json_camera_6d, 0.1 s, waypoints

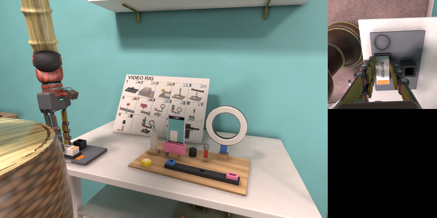R -345 117 747, 8 98 19, 31 -20 93, 31. Camera 1142, 3 -98 -22
{"arm": {"position": [-0.345, 0.117, 0.747], "rotation": [-0.947, 0.020, 0.319, 0.309, -0.205, 0.929], "gripper": 0.031}}

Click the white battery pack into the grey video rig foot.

{"arm": {"position": [-0.346, 0.126, 0.748], "rotation": [-0.947, 0.020, 0.320, 0.309, -0.206, 0.928], "gripper": 0.019}}
